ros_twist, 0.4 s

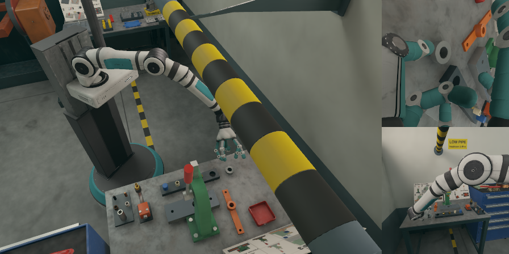R 816 106 69, 52 -59 -62, -59 -77 24, 73, tips 0 -37 147, 86 -28 147, 35 48 147, -22 30 147, 20 7 93. Base. Camera 1052 -583 1065, -38 56 -73, 84 53 -3

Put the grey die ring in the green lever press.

twist: {linear: {x: 0.011, y: -0.032, z: -0.030}, angular: {x: 0.00, y: 0.00, z: 0.00}}
gripper: {position: 0.073}
thumb: {thumb_x: 0.000, thumb_y: 0.000, thumb_z: 0.000}
index: {index_x: 0.000, index_y: 0.000, index_z: 0.000}
middle: {middle_x: 0.000, middle_y: 0.000, middle_z: 0.000}
ring: {ring_x: 0.000, ring_y: 0.000, ring_z: 0.000}
little: {little_x: 0.000, little_y: 0.000, little_z: 0.000}
cmd_vel: {linear: {x: 0.000, y: 0.000}, angular: {z: 0.000}}
